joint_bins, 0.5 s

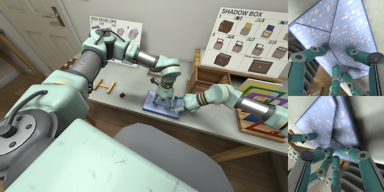R joints 74 26 -97 95 -88 54 -5, 442 48 44, -19 65 -74, -73 -59 -33, 11, tips 0 -14 146, 12 7 147, -12 6 147. L joints 87 29 -105 107 -120 89 62, 444 112 42, -6 -1 -100, 98 19 -6, 47, tips 0 32 147, 27 -16 147, -27 -16 147. Torso joints 358. Base. Head 29 53. Camera 91 36 584, 52 29 -81, 48 -88 0

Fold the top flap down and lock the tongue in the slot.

133 129 129 133 128 131 133 22 128 128 128 128 128 128 128 128 128 134 129 130 131 132 132 126 84 128 128 128 128 128 128 128 128 128 128 128 128 128 128 128
